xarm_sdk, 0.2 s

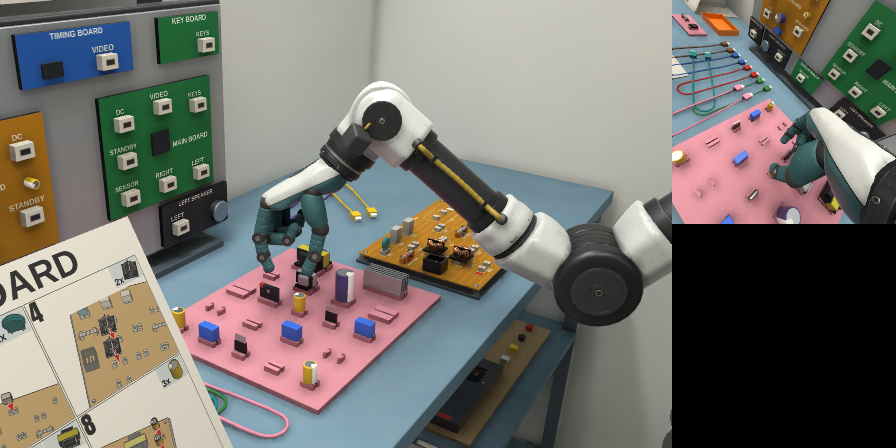R 627 -182 88, -1 22 -98, 100 5 0, 20, tips 15 22 125, 15 71 126, 6 43 74, -10 40 66, -21 39 60. Base. Camera 420 589 489, 17 -90 -40, -98 -20 3
arm.set_servo_cartesian([626.7, -181.8, 88.4, -179.9, -12.7, 93.1])
arm.set_gripper_position(179)
arm.move_thumb(15.0, 22.1, 124.6)
arm.move_index(15.4, 71.4, 125.7)
arm.move_middle(6.1, 43.3, 74.2)
arm.move_ring(-10.0, 40.4, 65.8)
arm.move_little(-21.3, 39.1, 59.5)
base.move(0.0, 0.0, 0.0)

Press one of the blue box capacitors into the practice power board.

arm.set_servo_cartesian([657.1, -150.7, 84.5, -179.9, -12.0, 83.6])
arm.set_gripper_position(181)
arm.move_thumb(15.3, 21.7, 124.6)
arm.move_index(15.3, 71.0, 125.7)
arm.move_middle(6.1, 43.5, 74.4)
arm.move_little(-20.7, 39.2, 58.8)
base.move(-0.1, -0.1, 0.0)
